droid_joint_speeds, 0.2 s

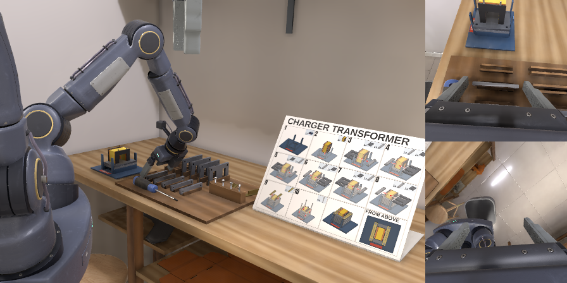R joints -92 14 -99 69 -6 111 -9, 347 -280 481, 0 0 -100, 0 -100 0, 110. L joints -5 47 -38 100 -41 51 136, 364 471 43, -38 52 -77, 81 58 0, 110. Torso joints 526. Base. Camera 260 -889 493, 20 95 -25, 98 -20 3

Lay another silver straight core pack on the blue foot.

[0.00, 0.00, 0.00, 0.00, 0.00, 0.00, 0.00, 0.00, 0.01, 0.01, -0.01, 0.01, 0.00, -0.03, 0.01, 0.00, 0.000, 0.000, 0.000, 0.00]
